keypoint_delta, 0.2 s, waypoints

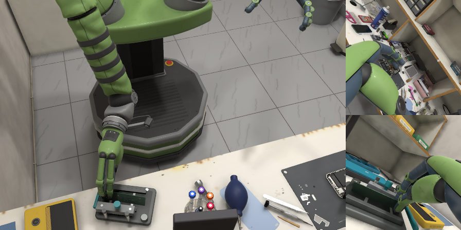R -159 761 376, -11 70 -71, -12 -72 -69, 2, tips 16 33 146, 23 49 144, 7 50 144. L 253 472 696, -27 29 -92, -96 -14 24, 118, tips 15 27 141, 23 -110 144, 6 -110 144. Camera 800, 0 78 63, 100 0 0

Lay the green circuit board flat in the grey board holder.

R501494503502504504500496497t500497501i500503500m500502500 L500500500
